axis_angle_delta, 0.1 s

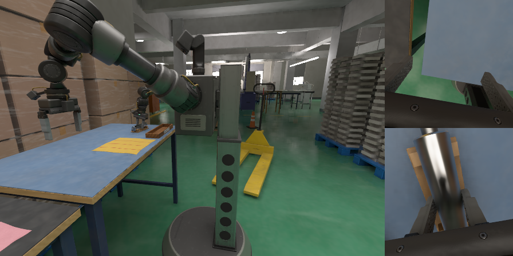R 610 -373 834, 20 -2 -98, 97 -11 20, 40. L 469 425 998, 0 0 -100, 0 -100 0, 110. Base. Camera -108 933 1156, 20 -95 -23, -98 -20 -1

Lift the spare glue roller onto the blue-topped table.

right position: 0.0 0.2 3.4; rotation: 0.99 -0.12 -0.10 0.1; gripper: 3.0
left position: -0.4 -2.0 -0.8; rotation: 0.00 0.00 -1.00 8.5; gripper: 7.0
base: 0.0 0.0 0.0
